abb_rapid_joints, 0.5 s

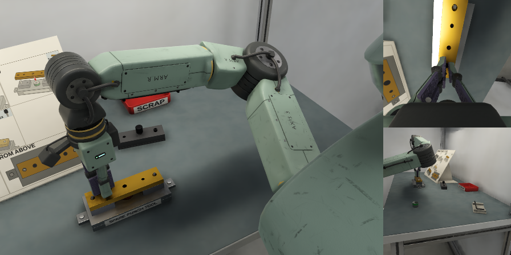R joints 32 106 -68 113 -66 102 -1, 581 195 70, 0 0 -100, -100 2 0, 4. Torso joints 572. Base. Camera 113 305 587, 63 -44 -64, -58 -81 -2
MoveAbsJ [31.7,106.4,-68.3,113.4,-65.8,102.5,-1.2], vmax, fine, tool0;
g_MoveTo 4.5;
Set_torso [572.4];
Set_base [0.0,0.0,0.0];

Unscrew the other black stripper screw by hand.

MoveAbsJ [31.6,106.5,-68.4,113.3,-65.9,102.5,-0.8], vmax, fine, tool0;
g_MoveTo 16.0;
